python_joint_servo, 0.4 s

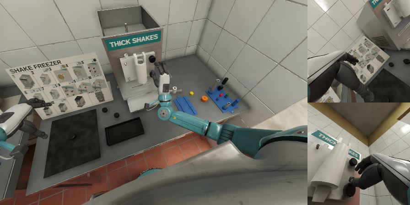R joints 22 24 -46 89 -106 -67 143, 565 -194 972, 100 0 1, 0 -35 94, 27, tips 25 30 123, 24 72 125, 7 71 125. L joints 35 81 -44 140 24 -53 65, 448 280 969, 31 -5 -95, -94 16 -31, 96, tips 15 12 123, 21 -106 124, 4 -106 125. Torso joints 300. Base. Camera 138 -24 1344, 53 -20 -82, -35 -94 0
right.servo_j([0.381, 0.412, -0.802, 1.550, -1.845, -1.169, 2.488])
right.gripper.move(0.027)
right.move_thumb(0.025, 0.030, 0.123)
right.move_index(0.024, 0.072, 0.125)
right.move_middle(0.007, 0.071, 0.125)
left.servo_j([0.610, 1.418, -0.764, 2.448, 0.425, -0.921, 1.138])
left.gripper.move(0.096)
left.move_thumb(0.015, 0.012, 0.123)
left.move_index(0.021, -0.106, 0.124)
left.move_middle(0.004, -0.106, 0.125)
torso.move(0.300)
base.move(0.000, 0.000, 0.000)

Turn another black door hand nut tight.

right.servo_j([0.387, 0.395, -0.822, 1.462, -1.875, -1.201, 2.543])
right.gripper.move(0.033)
right.move_thumb(0.009, 0.023, 0.124)
left.servo_j([0.611, 1.418, -0.764, 2.445, 0.428, -0.919, 1.136])
